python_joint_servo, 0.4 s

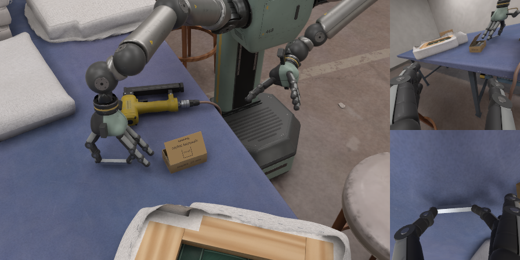R joints -38 130 -9 38 -62 60 13, 462 -797 29, 19 -9 -98, 52 86 3, 65, tips 0 -44 145, 23 95 136, 0 39 146, -23 91 138. L joints 122 -3 -116 113 -3 -49 -156, 481 -299 57, 56 -81 -16, -81 -50 -32, 126, tips 0 76 145, 23 -74 147, 0 -74 147, -23 -74 147. Torso joints 388. Camera 1179 -935 812, -63 34 -70, 47 88 0
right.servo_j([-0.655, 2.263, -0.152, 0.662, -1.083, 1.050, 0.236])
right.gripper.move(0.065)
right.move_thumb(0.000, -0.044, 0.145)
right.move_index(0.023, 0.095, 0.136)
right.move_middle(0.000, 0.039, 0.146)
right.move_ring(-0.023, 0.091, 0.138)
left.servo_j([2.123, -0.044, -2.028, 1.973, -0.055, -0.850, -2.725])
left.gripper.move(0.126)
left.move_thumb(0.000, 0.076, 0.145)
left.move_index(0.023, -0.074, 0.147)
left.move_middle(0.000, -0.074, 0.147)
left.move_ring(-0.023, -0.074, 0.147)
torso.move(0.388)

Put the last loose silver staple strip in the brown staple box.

right.servo_j([-0.148, 2.151, -0.074, 1.092, -1.272, 0.720, 0.045])
right.gripper.move(0.051)
right.move_thumb(0.000, -0.041, 0.145)
right.move_index(0.023, 0.092, 0.137)
right.move_middle(0.000, 0.037, 0.147)
right.move_ring(-0.023, 0.097, 0.134)
left.servo_j([2.122, -0.044, -2.029, 1.972, -0.055, -0.849, -2.725])
left.move_thumb(0.000, 0.075, 0.145)
